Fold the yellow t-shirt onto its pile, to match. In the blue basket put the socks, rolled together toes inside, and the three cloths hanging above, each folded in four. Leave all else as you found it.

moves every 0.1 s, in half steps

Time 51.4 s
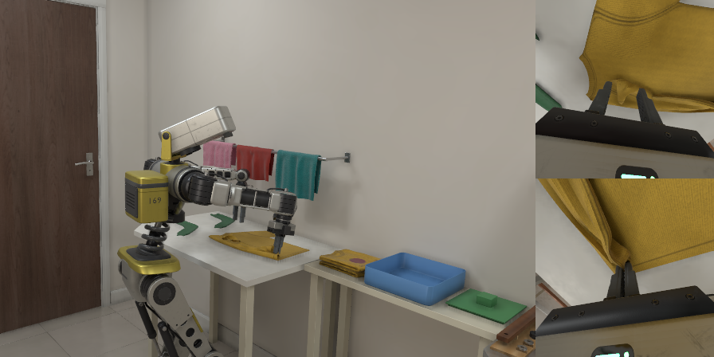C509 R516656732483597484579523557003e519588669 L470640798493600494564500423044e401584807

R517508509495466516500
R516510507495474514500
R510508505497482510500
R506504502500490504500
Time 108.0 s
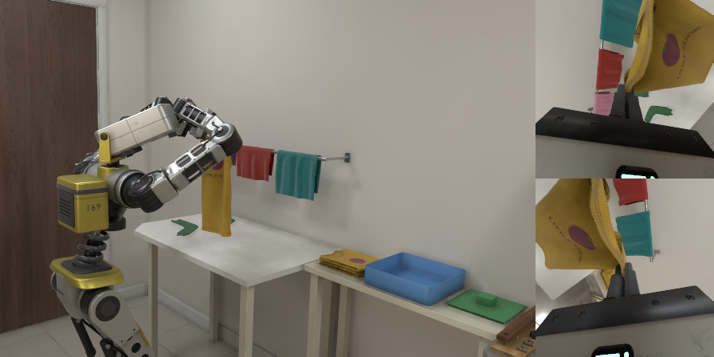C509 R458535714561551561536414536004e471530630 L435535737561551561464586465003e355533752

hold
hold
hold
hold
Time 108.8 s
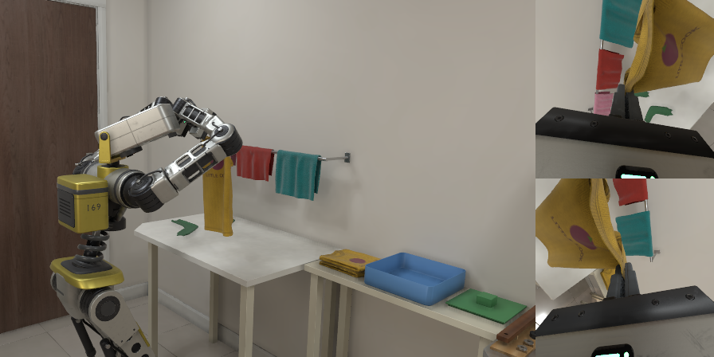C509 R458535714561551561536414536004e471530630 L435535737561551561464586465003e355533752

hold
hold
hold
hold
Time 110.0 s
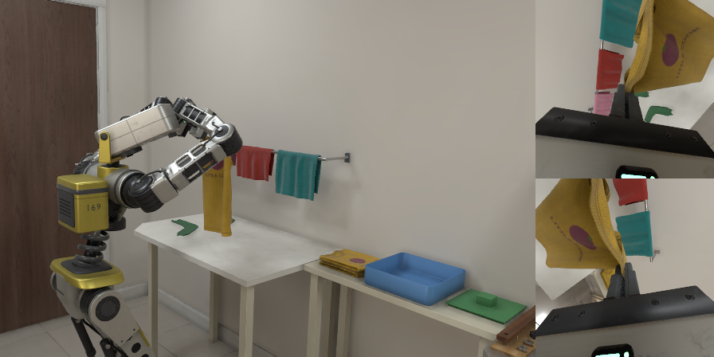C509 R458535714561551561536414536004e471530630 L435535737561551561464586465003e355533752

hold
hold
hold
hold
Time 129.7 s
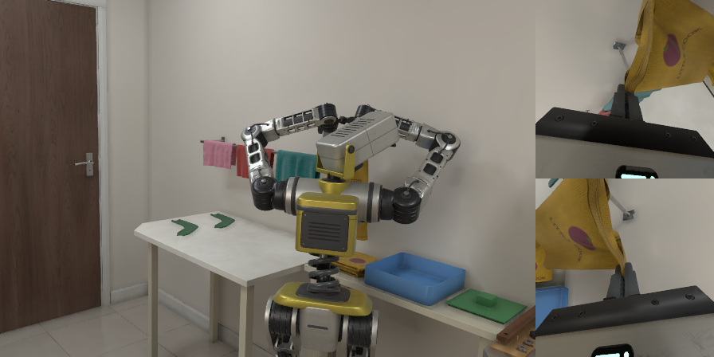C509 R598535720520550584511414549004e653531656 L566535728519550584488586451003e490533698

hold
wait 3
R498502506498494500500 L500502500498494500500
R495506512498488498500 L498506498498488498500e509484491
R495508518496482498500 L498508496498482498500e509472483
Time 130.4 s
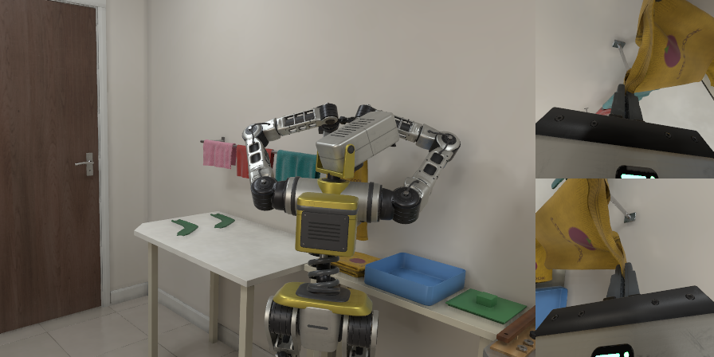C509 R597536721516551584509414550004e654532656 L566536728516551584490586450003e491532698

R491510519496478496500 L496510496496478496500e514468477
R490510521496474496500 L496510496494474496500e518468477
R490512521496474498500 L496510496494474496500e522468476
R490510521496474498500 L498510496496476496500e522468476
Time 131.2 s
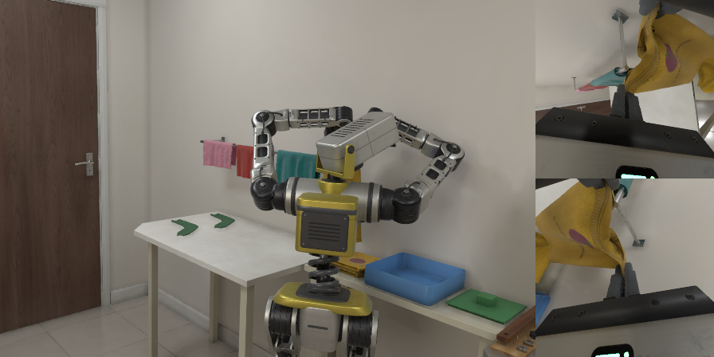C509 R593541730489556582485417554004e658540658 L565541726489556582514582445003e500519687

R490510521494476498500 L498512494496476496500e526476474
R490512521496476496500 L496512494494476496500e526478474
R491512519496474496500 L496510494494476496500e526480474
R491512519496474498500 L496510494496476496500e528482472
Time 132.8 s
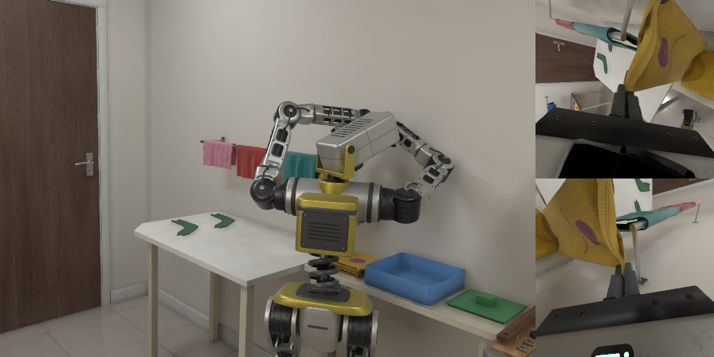C509 R586548744452566557449426543004e654551668 L563548721452567557551574457003e519511674

hold
hold
hold
hold
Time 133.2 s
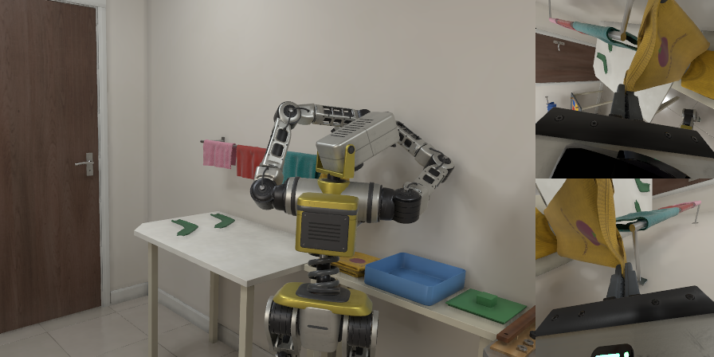C509 R586549744452566557449426543004e654551668 L563549721452567557551574457003e519511674

hold
hold
hold
hold
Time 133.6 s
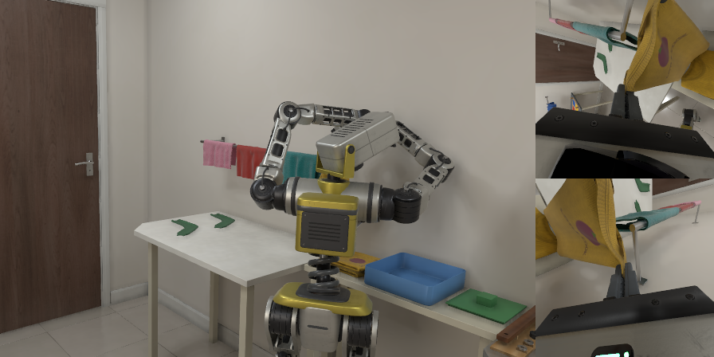C509 R586549744452566557449426543004e654551668 L563549721452567557551574457003e519511674

hold
hold
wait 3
R493500491 L493500491
R487502483500500498500 L487502483
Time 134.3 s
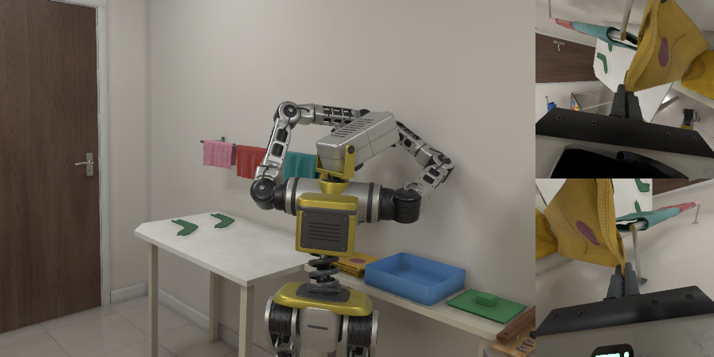C509 R586549743452566557449426543004e654551668 L563549720452567557551574457003e519511674

R490504477 L490502477
R498508476498500498500 L498506476500498498500
R510514475 L510514475498498498500
R518518475498498498500 L520520473
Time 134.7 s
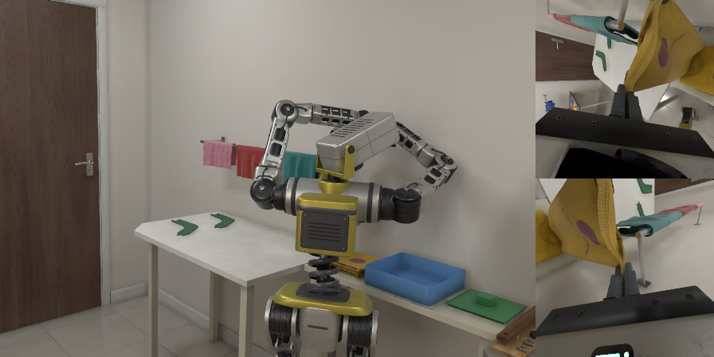C509 R585550738453567557448427544004e657552666 L562550715452567557552573457003e517510672

R524522476496500498500 L524522476496500498500
R524524476496500496500 L524524478
R522526478496500496500 L522526478496500496500e516500495
R522526480494500496500 L520526479496500496500
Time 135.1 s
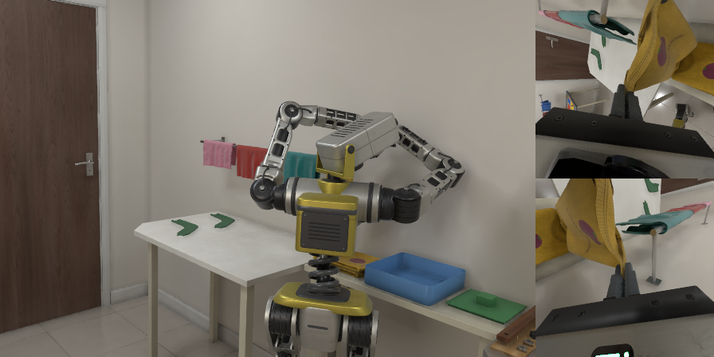C509 R590555733454569555446429545004e662554662 L567555710453569555553572455003e521510672

R521528482494500496500 L520526479496500496500
R519528481496500496500 L519528481494500496500
R519528481496500496500 L521530482494500494500
R519528481494500496500 L521530482494502494500
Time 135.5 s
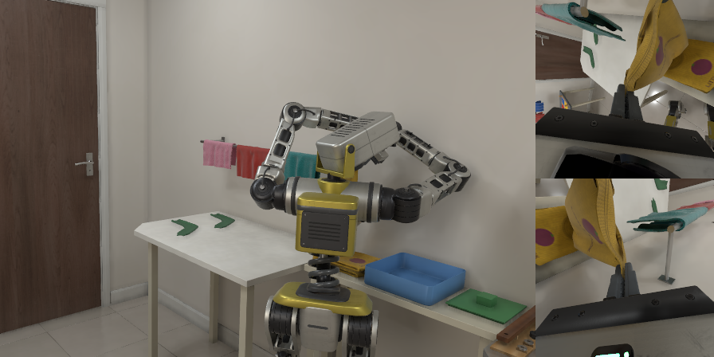C509 R595561729456572553444432547004e666557659 L571561706456573553556568453003e524512673

R519528481492500493500e515504483 L521528482494502494500
R522528480492500493500e515502481 L519528481494500494500
R521528482494502494500 L519528481492500493500
R521530482494502494500 L521528482492502493500
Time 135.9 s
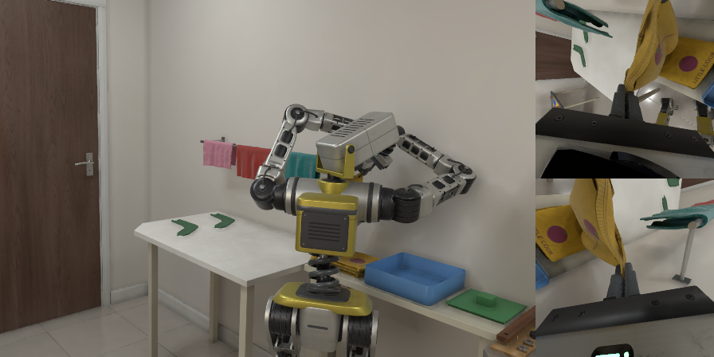C509 R599567725460577550442436551004e669558655 L576567702460577550558564450003e527513674

R519526483494500494500 L519526483494502494500
R517522485494500494500 L517524485494500496500
R513520489494500496500 L513520487494500496500e510502499
R511516491496500496500 L511514491
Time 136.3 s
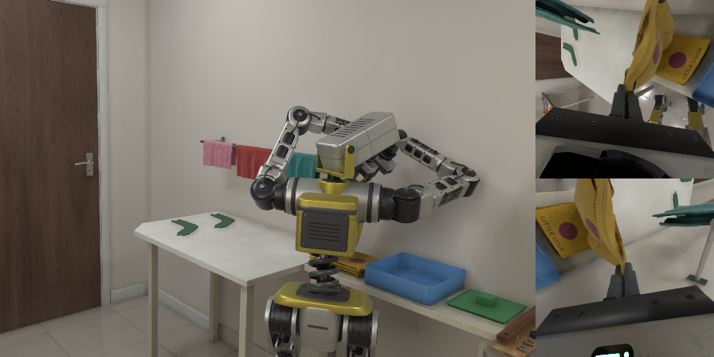C509 R603572722463580547440441553004e672560653 L580573699463580547560559447003e529515675

R506508494498500498500 L504508496
L502502498
hold
hold
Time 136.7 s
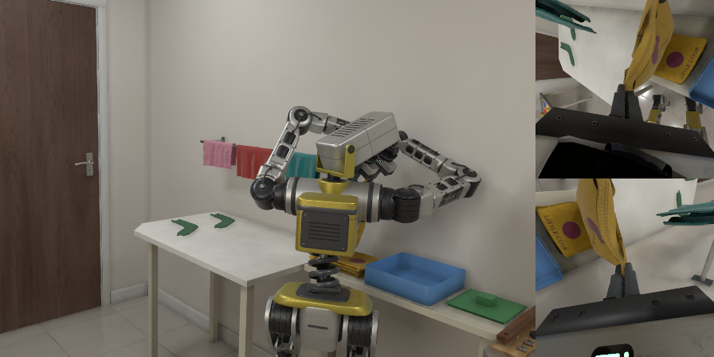C509 R604574721464581547439442554004e672560652 L580573698463581547561559446003e530515674

hold
hold
R498500500 L498500500
hold
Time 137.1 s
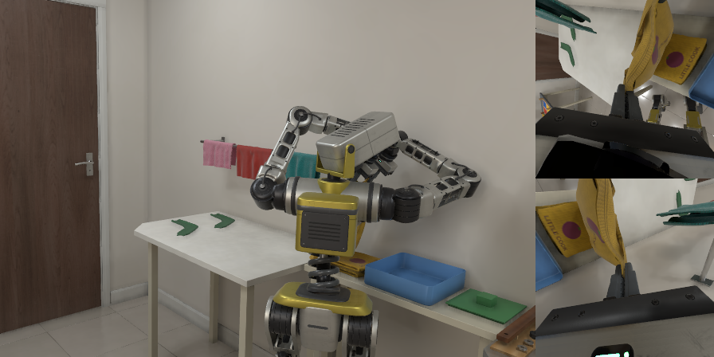C509 R603573721464581547439442554004e672560653 L580573698463580547561559446003e530515674

R498500498
hold
hold
hold
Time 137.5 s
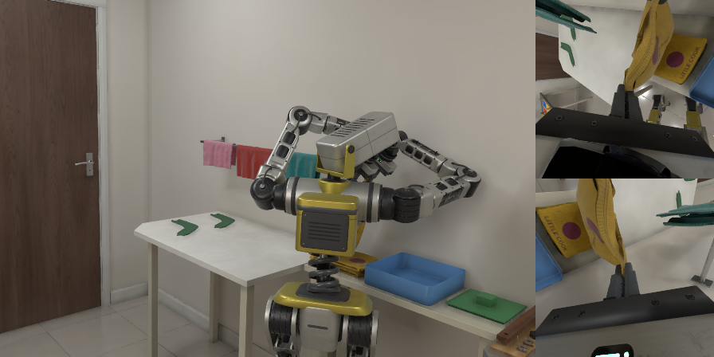C509 R603573721464581547439442554004e672560653 L580573698463580547561559446003e530515674

hold
hold
hold
hold
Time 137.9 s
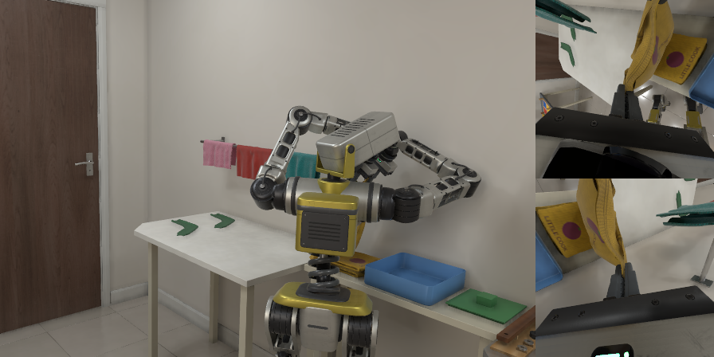C509 R603573721464581547439442554004e672560653 L580573698463580547561559446003e530515674

hold
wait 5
R504504496498500498500 L504504494498500498500
R511510491496500496500 L511512489496500496500
R517518485494500496500 L517518485494500496500
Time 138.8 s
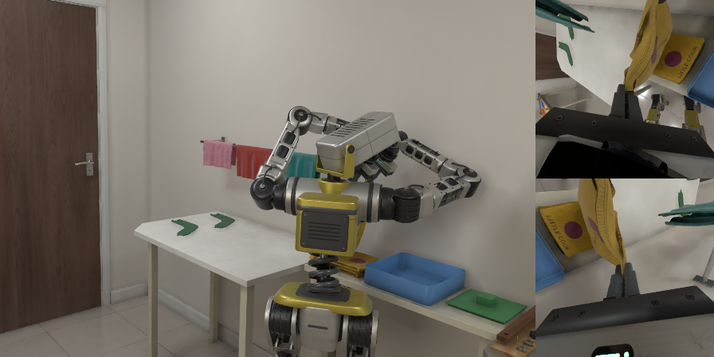C509 R604574720465582546438443555004e672560652 L581575697465582546561557446003e530515674

R521524482494502496500 L519522481494502494500
R524526480492502493500 L522524480494502494500
R522524480492500493500 L522524480492502493500
R522524480492500493500 L524524480492500493500
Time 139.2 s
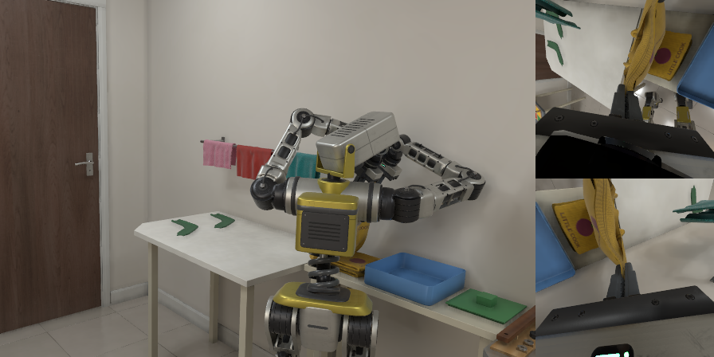C509 R609579716469585542437448557004e675562649 L586579693469585542563552442003e533517675

R522526480492502493500 L522524480492500493500
R522524480492502493500 L522526480492500493500
R521524482494500494500 L522526480493502491500
R523524482493500491500 L521524482493502491500
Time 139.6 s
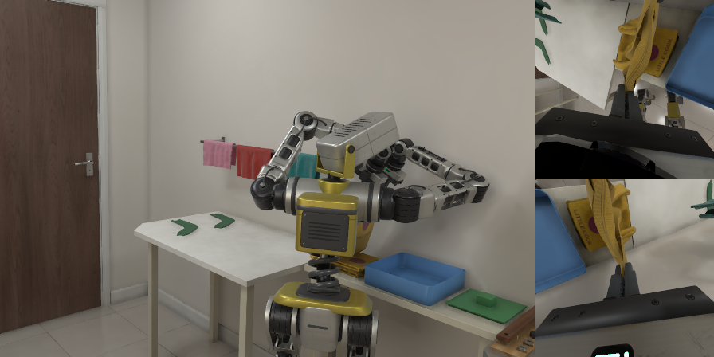C509 R613585712473588538435454560004e677564645 L590585689473588538565546440003e536519677

R524524480493500491500 L522524480492502493500e512508499
R522524480492502493500 L522526480492500493500
R522526480492502493500 L522526480493500491500
R521526482493500491500 L521524482493502491500
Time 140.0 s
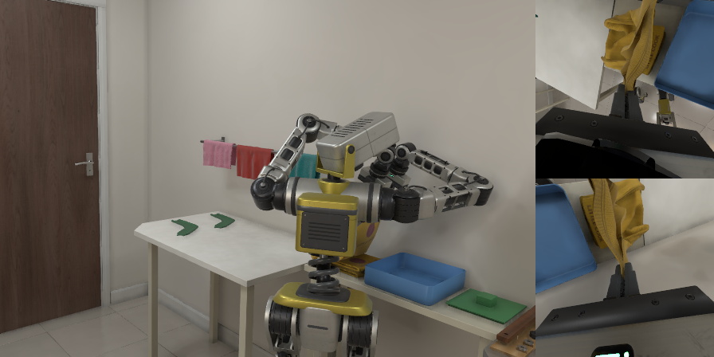C509 R618590708478591534433461563004e679565642 L595590685478592533567539437003e538521677

R521526482493500491500e507500484 L521524482492502493500
R519522481492502493500 L521524484492500493500
R517520483492502495500 L517520483494500494500
R513518489494500496500 L513516489494500494500
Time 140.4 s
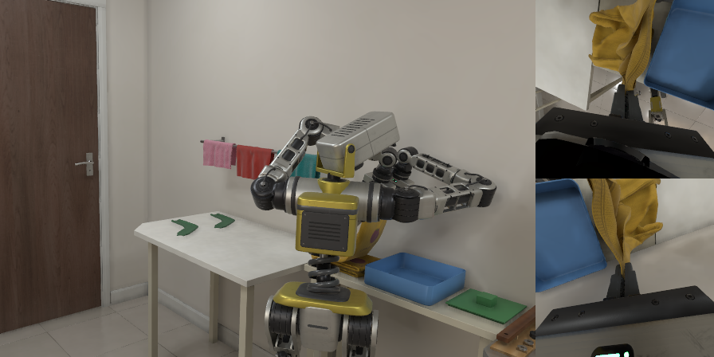C509 R623595704483594529432467566004e680566639 L599595681483594529569533435003e541524678

R509512493496500496500 L511512491
R506506494
L502502498
hold
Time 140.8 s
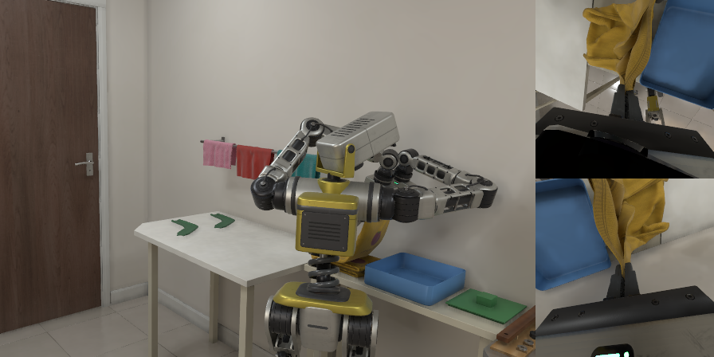C509 R624597703484595528431469566004e681566638 L601597680484595528569531434003e542524678

hold
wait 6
R496492504 L496492504
R493482508502500500500 L493484508
R491472511502498502500 L491474511502500502500
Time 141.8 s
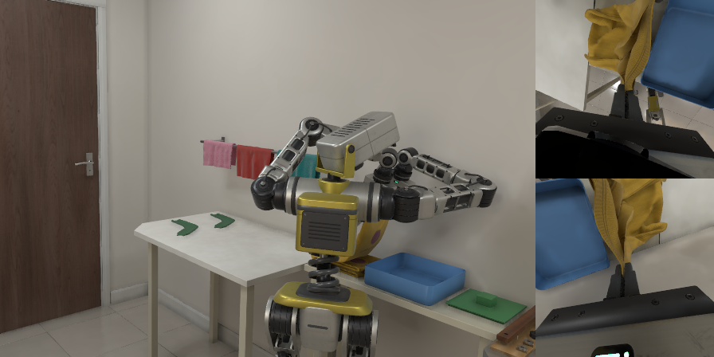C509 R623595704484595528432469566004e680566639 L600595681484595528569531434003e540524679

R489468511502498502500 L491466511
R491464511502500502500 L491464511502500502500
R491462511504500502500 L491462511502500502500e489486489
R495460510 L495460510504500504500e493488487
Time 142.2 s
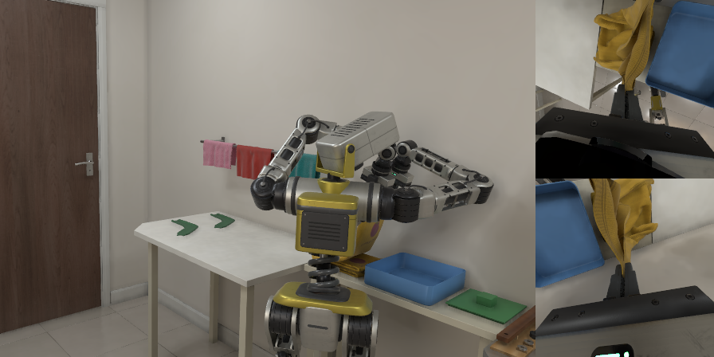C509 R621588706482594530432466565004e678563642 L598588683482594529568533435003e538521678

R497456508502500502500 L497456508504500504500e496496498
R497456508504500504500 L500458506504500502500e497504508
R500464506 L500464506502500502500e499510512
R506482496498500498500 L506482496498500500500e501512512
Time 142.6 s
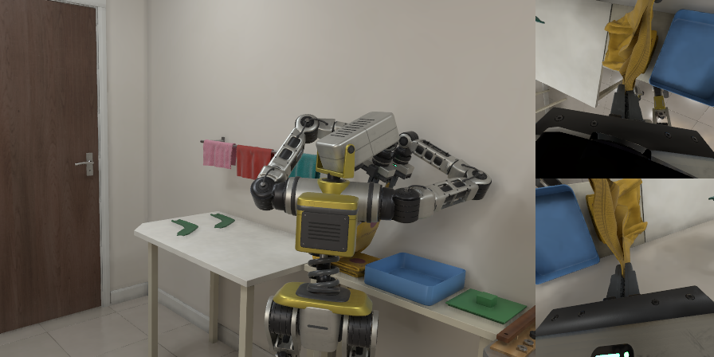C509 R621579707480593532432464564004e677560644 L598579685480593531567536436003e538522678

R513498489494500494500 L513498489494500496500e505514514
R515510483494500494500 L515510483494500494500e507516515
R515512483494500496500 L515512483494500494500e507516513
R511510489 L509510489e506512506
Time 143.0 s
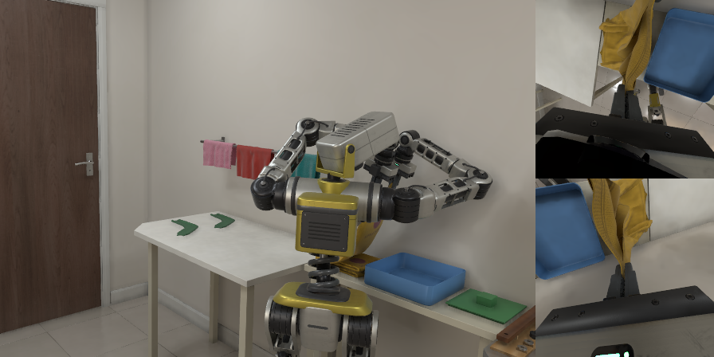C509 R624580705484594528431469565004e678560643 L601580682484595528569531434003e539525681

hold
L500500500
hold
hold
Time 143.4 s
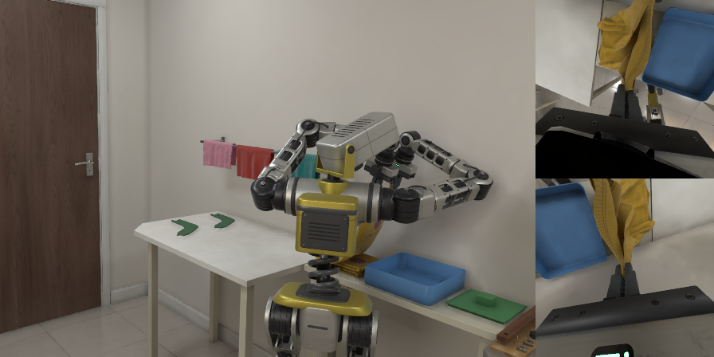C509 R624580704484595528431469566004e678560642 L601580681484595528569531434003e539526681

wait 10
R502510500 L502510500
R502520498500500498500 L502522500
R502532498498502498500e504508494 L504532498498502500500
R502540500498502498500e507508490 L504538498498502498500
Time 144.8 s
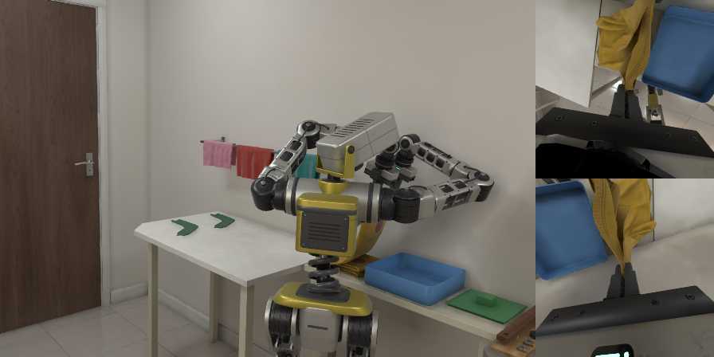C509 R624584704485595527431470566004e678562642 L601584681484595527568530434003e540527682

R502544500498500498500 L502542500
R502544498498500498500 L502544500498500498500
R502544500496500496500 L500546500496500496500
R500546500496500496500 L500548500496500496500
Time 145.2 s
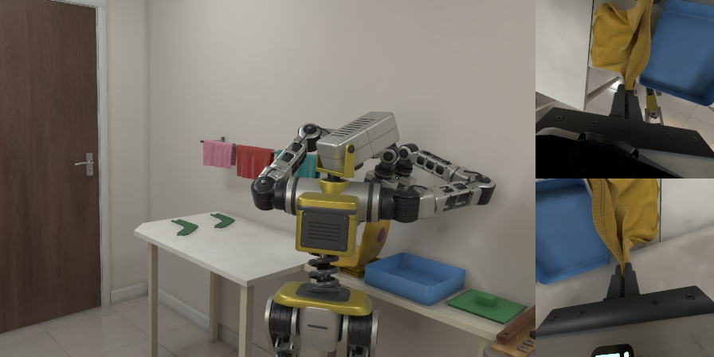C509 R625594704487596526431472567004e679565640 L602594681486596526569528433003e541530685

R498544502496500496500 L498544502494500496500
R498538504494502496500 L498538502494502494500
R489528509492502493500 L491528509492502493500
R483522517493502491500 L483520517491500491500
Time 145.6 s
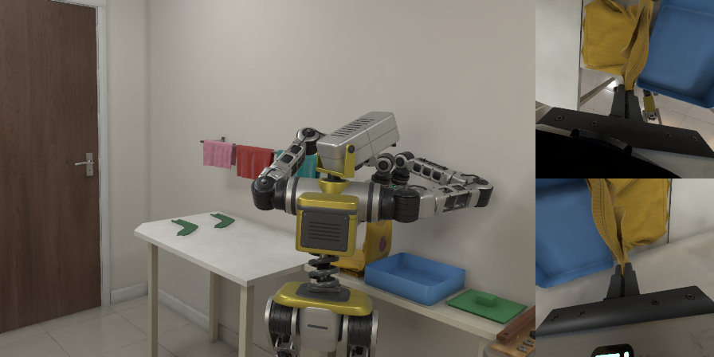C509 R624602705490597522430477568004e678567643 L601602682490597522569523432003e539534690

R476518524491500489500 L474516526491500491500e456504529
R472514530491500491500 L470514530491502491500
R470514530493502491500 L472514530493502491500
R472516528494502494500 L474516528492500493500
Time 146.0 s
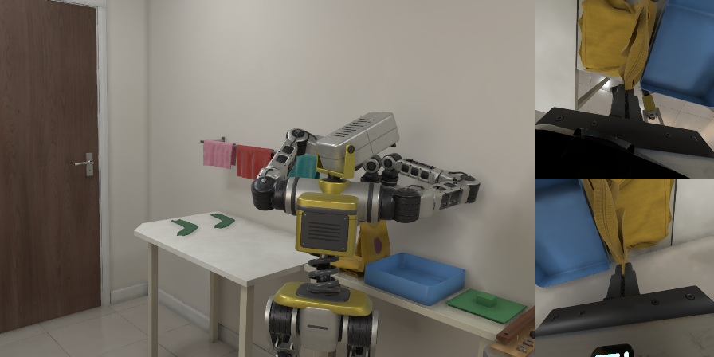C509 R618605711497599516430486570004e672566654 L595605688497599516570514430003e529535696

R474518526492500493500 L474518526492500493500
R476520526492500493500 L474520526494500494500
R476520526494500494500e467494536 L474520526494500494500
R476522524494502494500 L476520526494502494500
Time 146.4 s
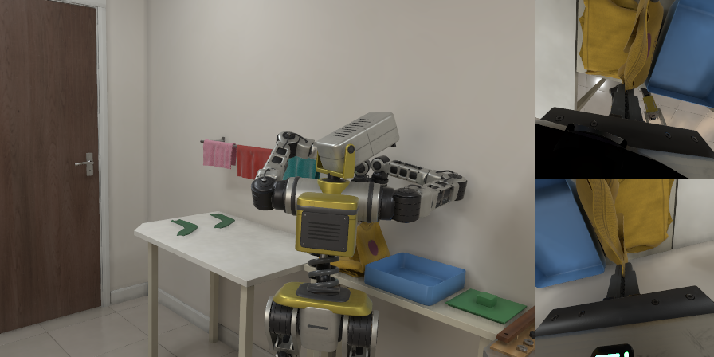C509 R613610716502599511429493570004e665566663 L590609693501599511571507429003e520539701

R476520524494502494500 L476522524492502495500
R476524524494500494500 L476524524492500495500
R476522524494500494500 L476524524494500494500
R476524524494502494500 L476522524494500494500
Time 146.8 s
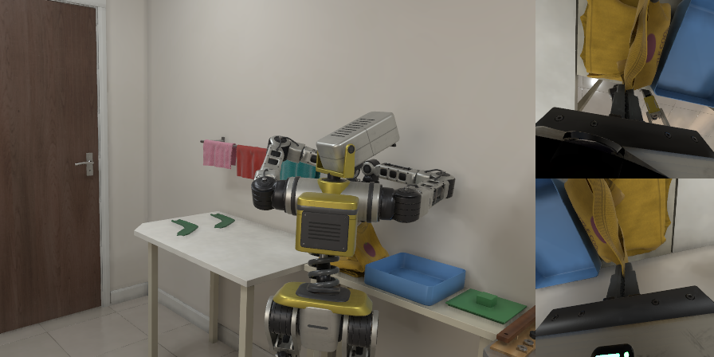C509 R608614722506600507430500571004e657567670 L584614699506600507570501429003e512543705

R476524524494502494500 L476524524494502494500
R478526522494500494500 L478526524492502493500e465518509
R478526522494500494500 L480526521492500493500
R480526521494500494500 L480526521494500494500
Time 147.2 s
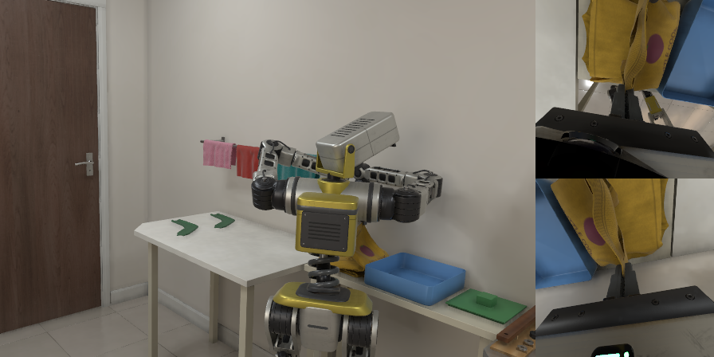C509 R603620727511599502431506572004e649568676 L580620704510599502570494428003e504548707

R480528521494500494500 L478528520494500494500
R480530521494500494500 L480528523494500494500
R480530521494502496500 L480530521494502494500
R480528521494502496500 L480530521492502493500
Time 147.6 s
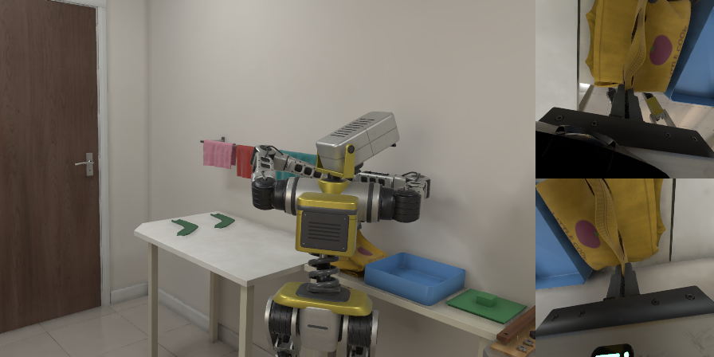C509 R598626731515599497431512572004e640571680 L575626708515599498569488428003e497553709

R480530521494500494500 L480530521492500495500
R480530521494500494500 L480530521494500494500
R480530521494500494500 L480530521494500494500
R481528519492500493500 L478528520492500493500
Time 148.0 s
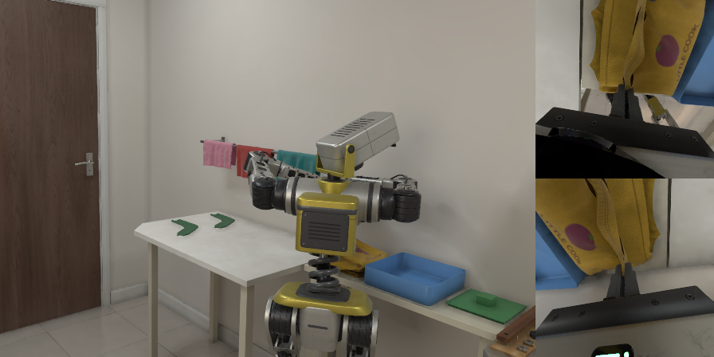C509 R594632735519598493432519571004e629575684 L571632712519598493568481429003e491560710

R481526519494502494500 L481526519492502493500
R483524517494502494500 L485524517494502494500
R487520513496500494500 L487518513496500496500
R491514511498500496500 L491512509
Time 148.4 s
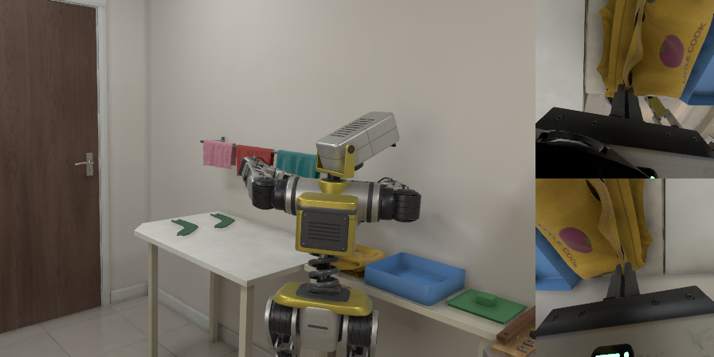C509 R591638739524596488434525571004e617578686 L567637716523597488566475429003e486565710

R496506506498500498500 L496508506498500498500
hold
hold
R500500500
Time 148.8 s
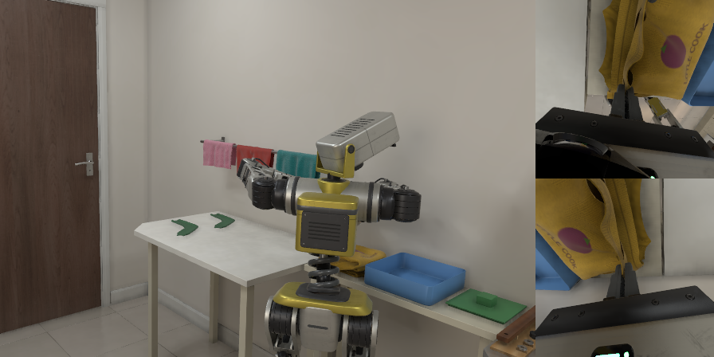C509 R590638740525596487434526570004e615578686 L567638717524596488566474429003e486566709

hold
hold
hold
hold
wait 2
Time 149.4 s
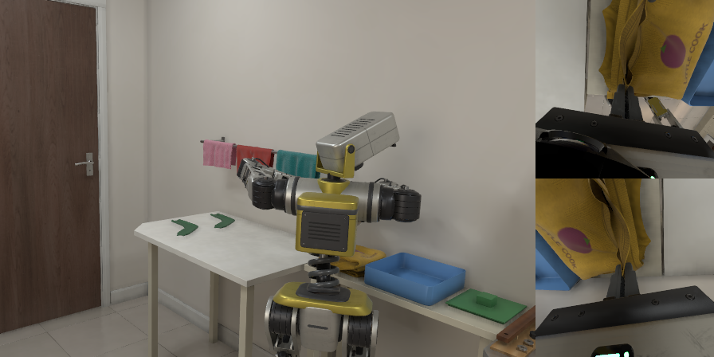C509 R590638740525596487434526570004e614578686 L567638717524596488566474429003e486566709

hold
hold
hold
R507486492504500504500 L507486492502500504500
R515472485508500507500 L513470483508500507500e522466500
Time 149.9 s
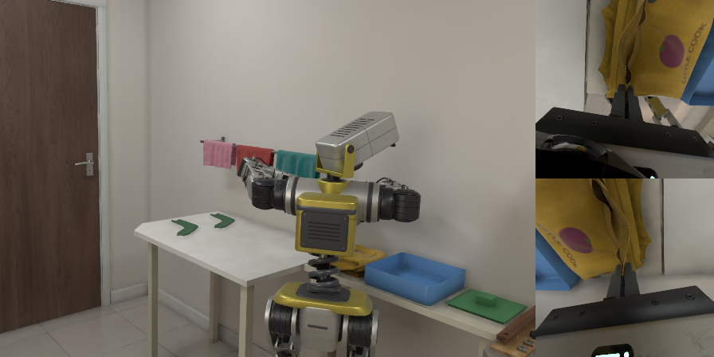C509 R591637739523597489433524571004e617578686 L568636716523597489566476429003e486565710

R526454476511498511500e589468489 L524454474511498511500
R526444470511498515500e594462479 L526444470513498513500e524466500
R528436470513498515500 L528436470513498515500e547444493
R526436472513498515500 L526436472513498515500e553430486
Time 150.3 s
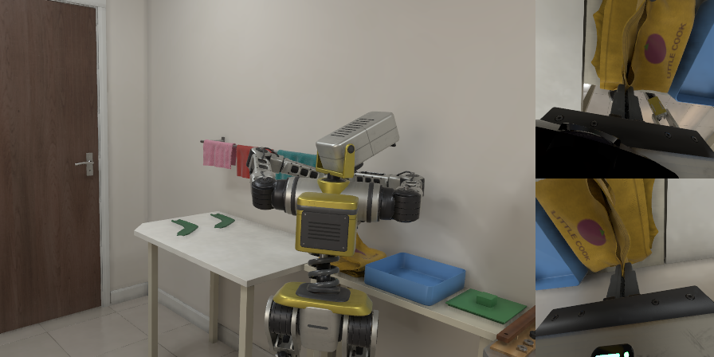C509 R596625733514599499431510571004e636571681 L573624710513599499569490428003e495555709

R524434474513498515500 L526434474515498515500
R524434476515498515500 L522434476517498515500
R524432478519498519500 L522432478519498519500
R524430478520498522500 L524430478520498522500
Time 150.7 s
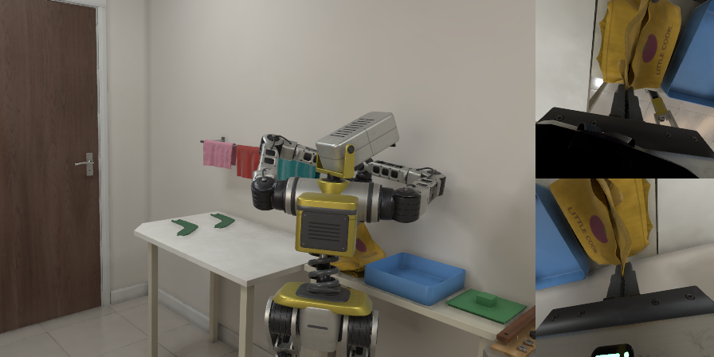C509 R602610728500599512430492570004e652566673 L578610705500599511570508429003e506542705

R522428478522498522500 L524428476522498522500
R520428479522498522500 L520426479524498522500
R517426483522496524500 L515424483524498524500e562444448
R513426489522496524500 L513424489522496524500e556450446
